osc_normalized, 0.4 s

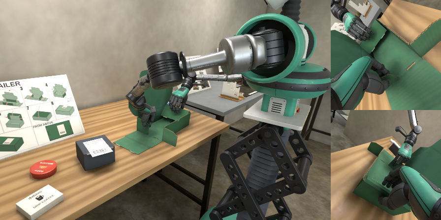R 472 -75 855, 0 21 -98, -4 98 21, 30, tips 15 21 124, 21 66 126, 4 67 126, -13 72 122, -28 66 110. L 510 161 824, 23 0 -97, 6 100 1, 0, tips 15 -40 123, 23 -52 125, 6 -51 122, -10 -43 56, -22 -42 51. Base. Camera -142 920 1308, 54 -76 -36, -80 -60 6

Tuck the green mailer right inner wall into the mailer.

[-0.004, -0.004, -0.011, -0.012, 0.003, -0.001, -0.07, -0.002, -0.033, 0.000, 0.000, 0.031, -0.005, -0.001, 0.023, 0.000, 0.000, 0.021, -0.005, 0.008, 0.040, -0.004, 0.012, -0.014, 0.061, -0.007, -0.022, 0.001, 1.00, 0.000, 0.000, 0.000, 0.000, 0.000, 0.000, 0.000, 0.000, 0.000, 0.000, 0.000, 0.000, 0.000, 0.000, 0.000, 0.000, 0.000, 0.000]
